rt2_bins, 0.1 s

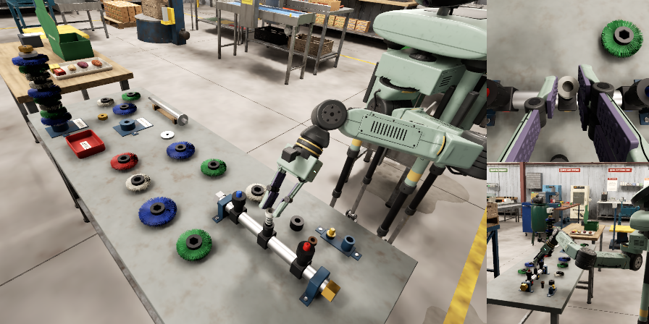R 823 124 155, 62 13 -77, 21 -98 0, 22. Base. Camera 1126 441 617, -44 -66 -61, -85 52 5

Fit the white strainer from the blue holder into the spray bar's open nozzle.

0 127 128 127 128 128 128 219 128 128 128
